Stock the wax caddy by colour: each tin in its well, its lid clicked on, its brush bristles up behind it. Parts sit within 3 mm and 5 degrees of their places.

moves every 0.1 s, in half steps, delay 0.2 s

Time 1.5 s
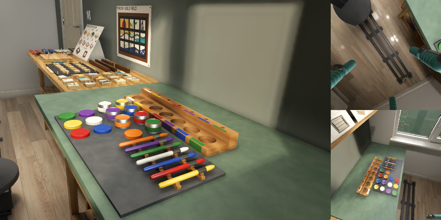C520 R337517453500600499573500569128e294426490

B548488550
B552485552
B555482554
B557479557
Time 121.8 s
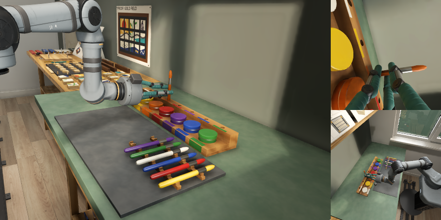C520 R504567491584510554480414548020e438501444

hold
hold
R493498496
R484498488
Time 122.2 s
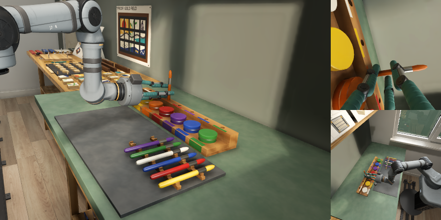C520 R504567491584511554480414548030e438501444

R474496481496500503500
R468496475491498508500
R471498470486498517500
R482500467485502526500
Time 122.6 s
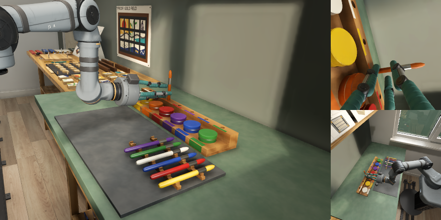C520 R500567489583512554481415549030e435500444

R490502460485504531500
R494504450482504531500
R494504441481504533500
R493502434483506534500
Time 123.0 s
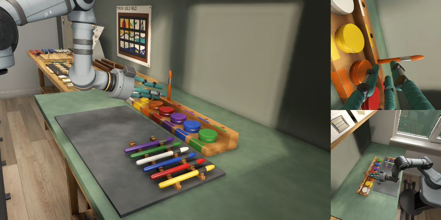C520 R496567481580532551496418557030e434485440

R494502433485506535500
R498502435486506533500
R498502435486504533500
R496502434485502535500
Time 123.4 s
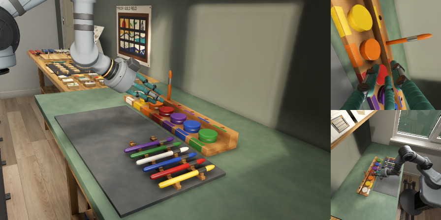C520 R494567468571556543518427566030e437468429

R496502434483500534500
R497504432481500533500
R497506432482498531500
R497506432482496531500
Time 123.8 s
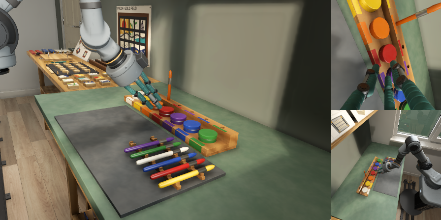C520 R493568453555576535535441573030e439456414

R497506432481494530500
R499506433479492529500
R497508436477492528500
R497510436477492528500
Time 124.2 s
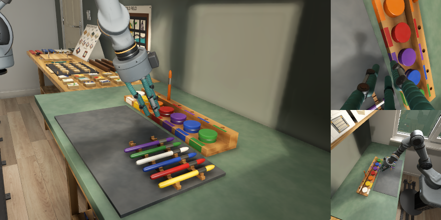C520 R492569438534591525545461581030e441452403

R497512441477492528500
R498512442478490527500
R498512442478492527500
R498514439479496525500
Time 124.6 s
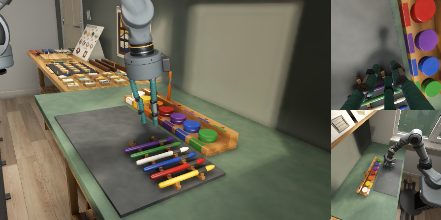C520 R491571425513599511545485588030e447454399

R498514446482500520500
R499510458489504512500
R499506474494504506500
R498504487
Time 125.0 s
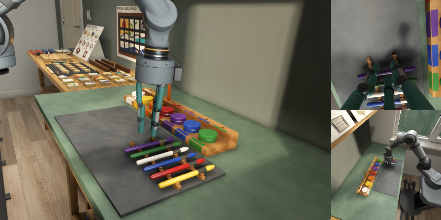C520 R490574412494600497542505590030e455459399

hold
hold
hold
R501506503
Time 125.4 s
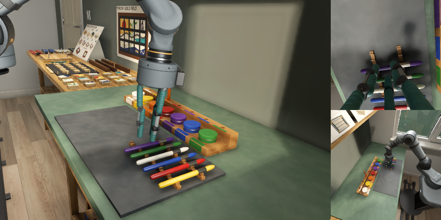C520 R490575408491599495544509590030e457461398

R501512503501502498500
R502520501
R500524500
R500524500
